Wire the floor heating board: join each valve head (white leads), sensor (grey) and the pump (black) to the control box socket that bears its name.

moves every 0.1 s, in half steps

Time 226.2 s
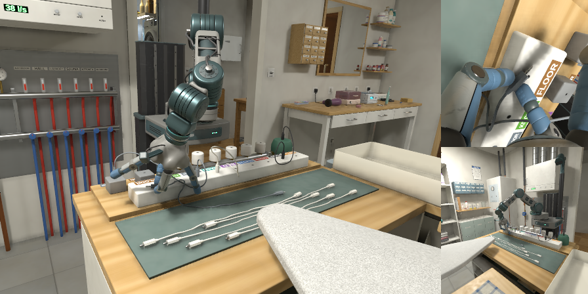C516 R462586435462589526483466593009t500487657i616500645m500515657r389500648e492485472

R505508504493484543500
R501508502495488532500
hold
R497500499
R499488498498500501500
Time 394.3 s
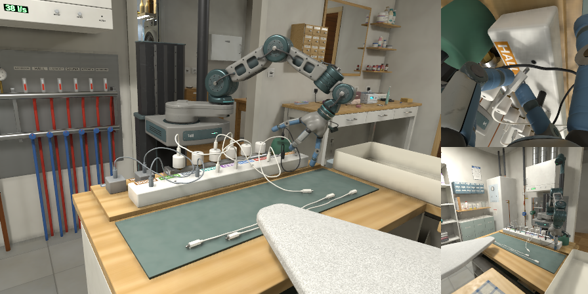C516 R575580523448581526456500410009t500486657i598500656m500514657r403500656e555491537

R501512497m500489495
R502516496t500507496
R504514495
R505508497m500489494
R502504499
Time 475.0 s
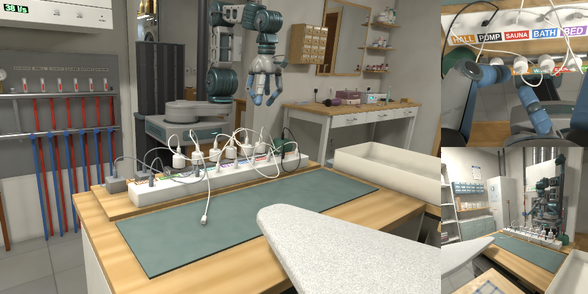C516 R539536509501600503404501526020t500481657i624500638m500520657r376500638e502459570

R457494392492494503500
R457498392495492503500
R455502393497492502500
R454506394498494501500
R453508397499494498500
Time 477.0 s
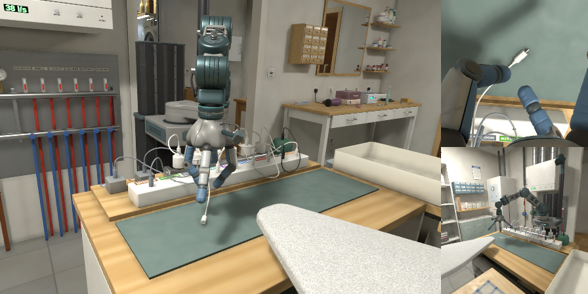C516 R496578418500600501400500510020t500481657i624500638m500520657r376500638e497484485

R499598498
R501580502
R501552502
R502524503
hold
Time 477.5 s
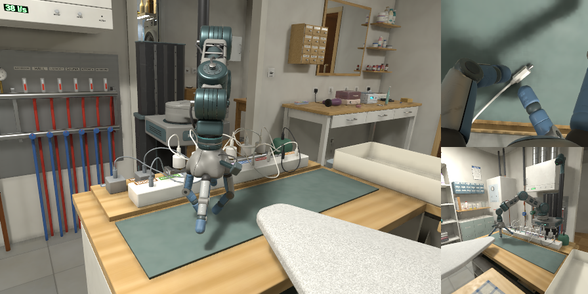C516 R496593418500600501400500510020t500481657i624500638m500520657r376500638e497491480

hold
hold
R492512498
R482524498
R484528498
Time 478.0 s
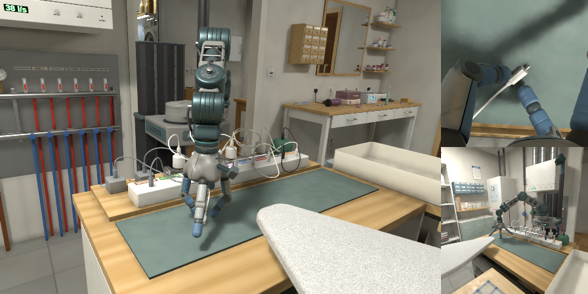C516 R494596417500600500401500510020t500481657i624500638m500520657r376500638e496492479

R494526499
hold
R500504500
hold
hold
R501502502t500505500m500496500
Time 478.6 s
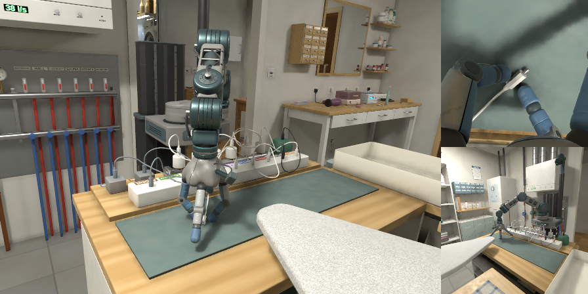C516 R493598417500600500401500510020t500481657i624500638m500520657r376500638e495494478

hold
Rt500505500m500495500
Rt500502499m500497499
Rt500504498i498500502m500495498r502500502
Ri496500504r504500504
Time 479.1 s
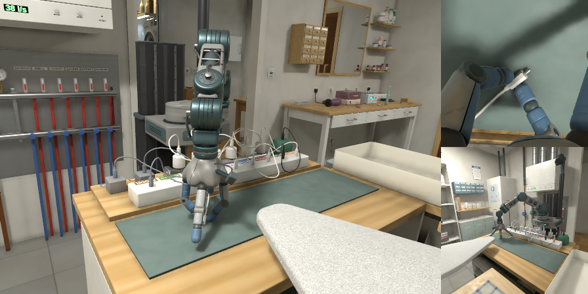C516 R494599418500600500401500510010t500486657i623500639m500514657r377500639e496494478

Ri495500504r505500504
Ri496500504r504500503
Ri496500503r503500503
Ri495500504r506500504
Ri497500502
Ri497500502r503500502
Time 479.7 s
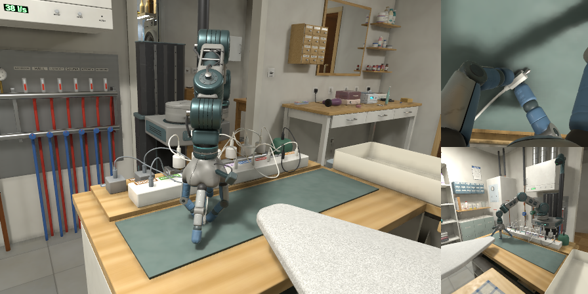C516 R494599418500600500401500510009t500486657i615500646m500514656r387500646e496494478

R500496500i497500502r503500502
R499490498i497500502
R500476500
R500460500
R498440501500502500500
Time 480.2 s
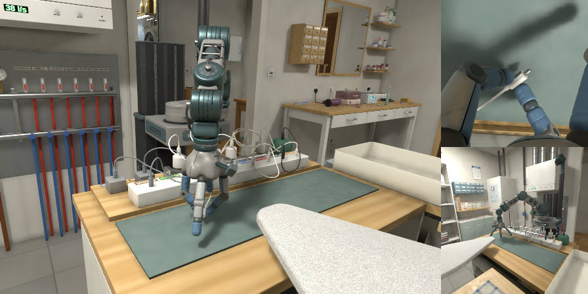C516 R493592418500600500401500510009t500486657i612500648m500514656r389500648e496492479

R493424504503508501500
R481420515507526503500
R469426525512546504500
R462440533516558506500
R457456536517564508500
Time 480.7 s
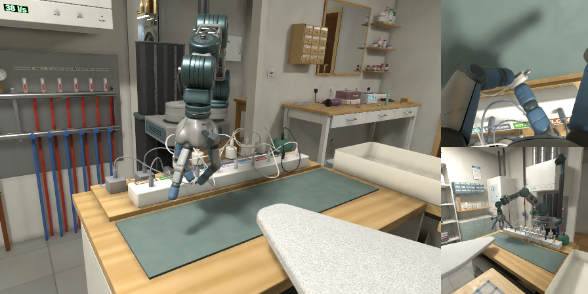C516 R487574424498600509410495544009t500486657i612500648m500514656r389500648e494483485

R453468538518568512500
R452474539517568515500e492500498
R453480538517568515500e491504497
R454486540517566518500e493508490
R454500540516566521500e492508484
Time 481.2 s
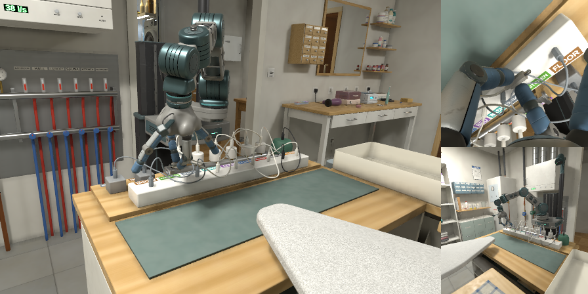C516 R474568434496597525454476585009t500486657i612500648m500514656r389500648e491482485

R458518538517562522500
R468544528512544518500
R482564517508526512500
R494562509
R498548501
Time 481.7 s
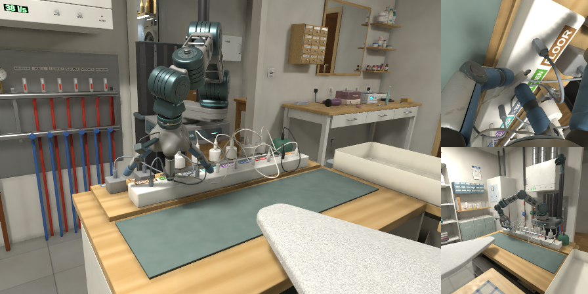C516 R468580440494594534483465592009t500486657i612500648m500514656r389500648e489489480

R499536498498500501500
R500526500
R499518503
R499514503
R501510504498496508500
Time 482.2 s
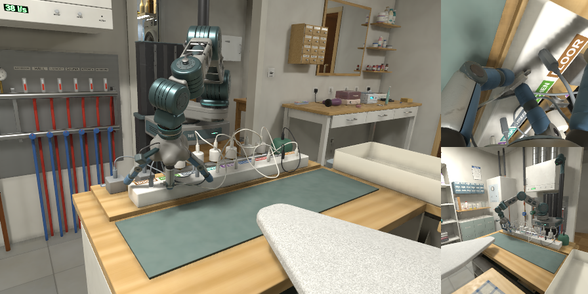C516 R468586440493594533484466593008t500487656i612500648m500514656r389500648e489492479

R502510503498492518500
R505510504495488529500
R505510504493486536500
R508508504493484543500
R506508506493484548500
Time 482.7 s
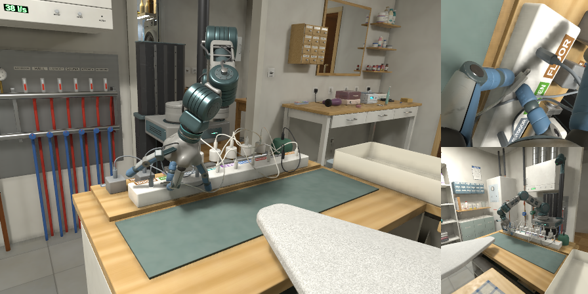C516 R469587441462589526484466593010t500487656i612500648m500515657r389500648e501491480

R506508506494484545500
R503508505494486538500
R499508503497490524500
R498504501
R499494498
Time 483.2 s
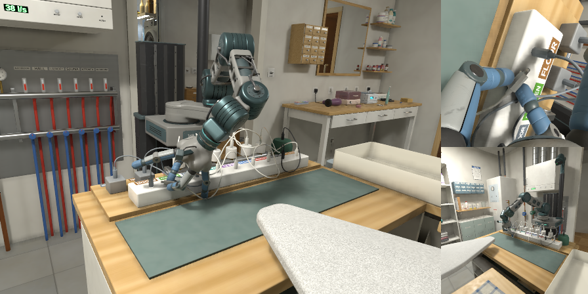C516 R470587441442579519483466592010t500486657i612500648m500515657r389500648e512496481

R501484497
hold
R502494499
hold
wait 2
R497474499481496493500t500505498i497500502m500493497r502500501
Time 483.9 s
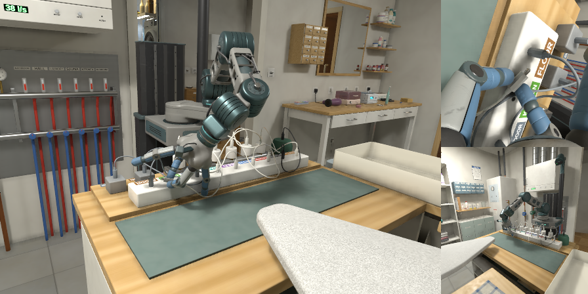C516 R470585440442579519483466592010t500486657i612500648m500515657r389500648e512495481

R496448501464490485500i493500504m500492496r506500504
R496426505458488480500i493500505r507500504
R497420502461488478500t500505498i493500504r507500504
R498414497475490473500i493500504r507500504
R499412498490488466500i496500502r506500503
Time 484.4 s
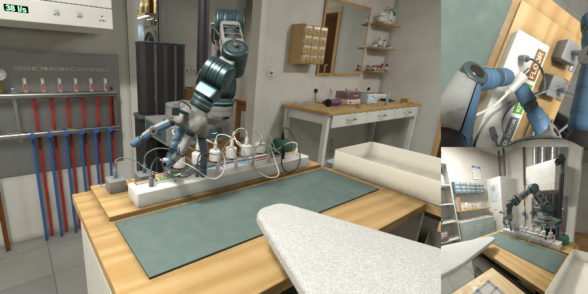C516 R469567439456589488472499596009t500487657i603500653m500514657r397500653e505474507

R496432498507486460500i496500502r505500503
R494454494517482457500
R494474494525478457500i497500501r502500501
R493488497527474461500
R493496500529460464500
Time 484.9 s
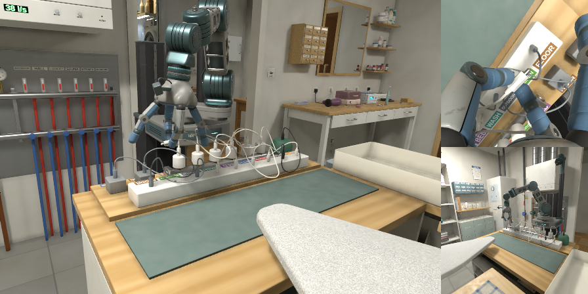C516 R470556439492600497455499590009t500487657i598500655m500514657r402500656e493469507

R493500500529444468500
R494502499528434470500
R494504499528434470500
R494506502529440471500
R492508503528450477500
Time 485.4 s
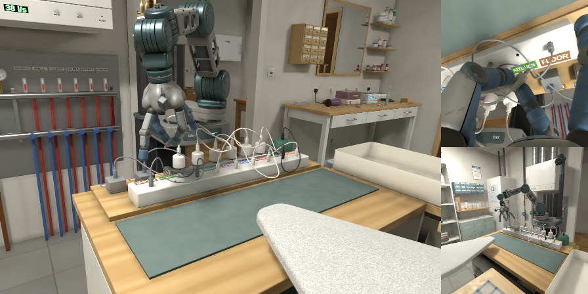C516 R469555440512596523415498553009t500487657i598500655m500514657r402500656e480474491

R493510504523464485500
R495514503519478490500
R498516504517484493500
R496516505514486493500
R499516503513486494500e454504459
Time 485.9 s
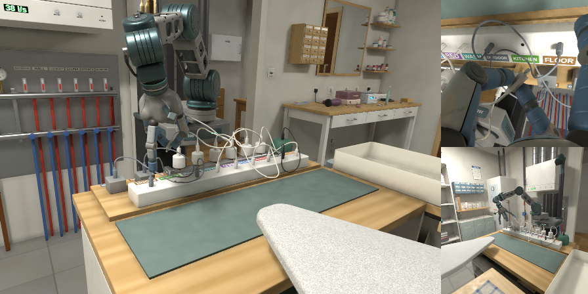C516 R469558441513590542405499531009t500487657i598500655m500514657r402500656e470478479

R498522504513486494500e446504454
R499554510520484494500e460516450
R505584518523486492500
R512594526516490494500
R512582533506496498500
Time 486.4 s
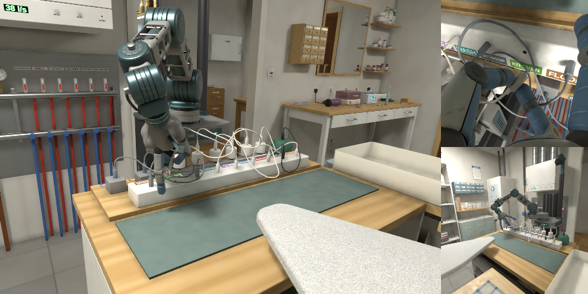C516 R470573444512581557402500519009t500487657i598500655m500514657r402500656e462483467

R509550542
R509520542
R506504527
hold
hold
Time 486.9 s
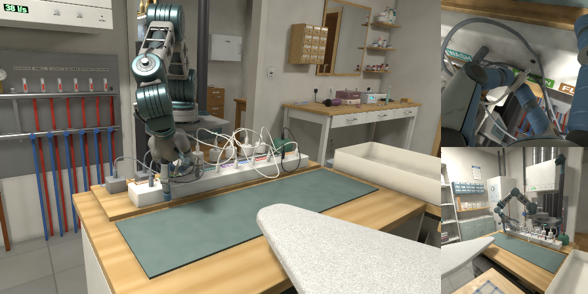C516 R472580453511581558402500519009t500487657i598500655m500514657r402500656e462480469

hold
hold
hold
R501508502t500506497m500491495
R503516501t500507497m500490495
R503518498m500489495
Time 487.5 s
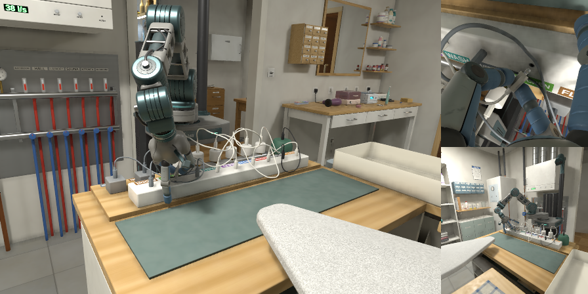C516 R472582452511581558402500519008t500487657i598500655m500514656r402500656e463481468

R501514494
R499508496t500507496
R498502497
R498500494
R497498492496500501500
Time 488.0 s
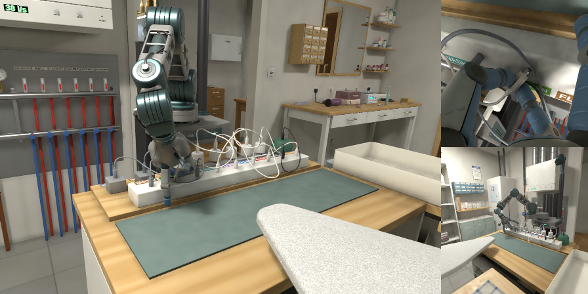C516 R472583452511581558402500519008t500487656i598500655m500514657r402500656e463482467

R499498491
R499498491496500501500
R498498489496500501500
R496498491496500501500
R497498492496500501500
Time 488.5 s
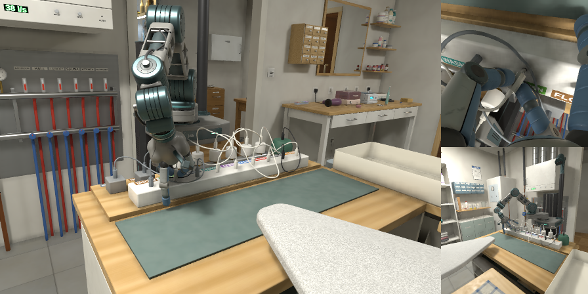C516 R471582450510583555402500519008t500487656i598500655m500514657r402500656e463481468

R500500493496500501500
R500500493496500501500
R497500492496500501500
hold
hold
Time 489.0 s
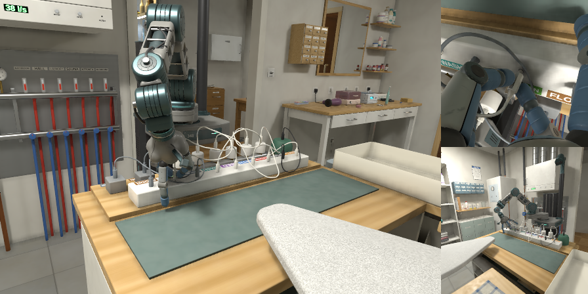C516 R471582448510585552402500519008t500487656i598500655m500514657r402500656e463480469

hold
hold
hold
hold
hold
